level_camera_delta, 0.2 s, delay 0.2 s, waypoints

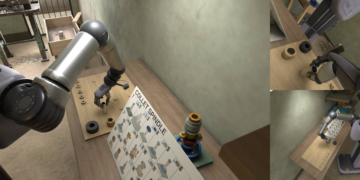R -163 654 705, 0 100 0, -86 0 -50, 15, tips 13 24 104, 20 51 105, 5 52 105, -8 34 53. Base. Camera 730, -1 62 78, 100 1 0

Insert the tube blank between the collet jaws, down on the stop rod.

R508435501500500499485t501511497i499494499m500494497r500500498 B500500500
